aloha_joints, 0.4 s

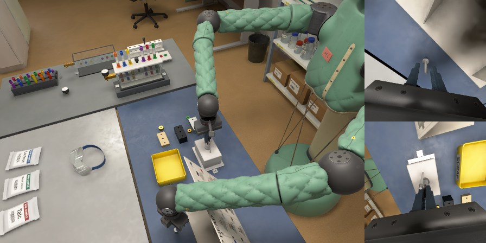R joints 93 19 -102 94 92 -79 -19, 769 86 937, 0 0 -100, 100 8 0, 5. L joints 94 35 -116 59 105 -71 -124, 1003 392 869, 0 0 -100, -56 83 0, 28. Torso joints 674. Camera 1017 800 1863, -13 -67 -73, -96 26 -6
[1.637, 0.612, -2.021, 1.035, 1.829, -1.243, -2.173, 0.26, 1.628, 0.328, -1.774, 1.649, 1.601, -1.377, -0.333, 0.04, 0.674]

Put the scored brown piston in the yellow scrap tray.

[1.640, 0.615, -2.021, 1.039, 1.828, -1.243, -2.171, 0.26, 1.694, 0.336, -1.733, 1.660, 1.666, -1.434, -0.339, 0.00, 0.674]
